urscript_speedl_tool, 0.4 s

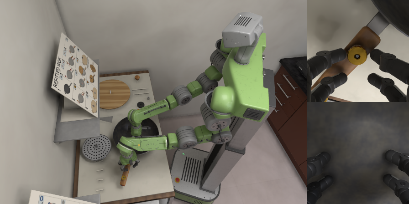R -82 1297 732, -1 100 -1, -1 -1 -100, 70, tips 18 -43 146, 18 43 147, -18 43 147, -18 -43 147. L -113 1225 506, 0 100 0, 88 0 47, 30, tips 19 23 147, 18 -23 146, -18 -22 146, -18 22 146. Base. Camera 1327, 2 78 63, 100 -2 0

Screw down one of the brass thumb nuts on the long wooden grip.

speedl(in_tool([0.000, 0.000, 0.000, 0.00, 0.00, 0.00]), a=5) # right
rq_move(120) # right
set_thumb([0.000, 0.000, 0.000]) # right
set_index([0.000, 0.000, 0.000]) # right
set_middle([0.000, 0.000, 0.000]) # right
set_ring([0.000, 0.000, 0.000]) # right
speedl(in_tool([0.015, 0.034, 0.000, -0.02, 0.00, -2.11]), a=5) # left
rq_move(194) # left
set_thumb([0.000, 0.000, 0.000]) # left
set_index([0.000, 0.000, 0.000]) # left
set_middle([0.000, 0.000, 0.000]) # left
set_ring([0.000, 0.000, 0.000]) # left
set_base([0.000, 0.000, 0.000])
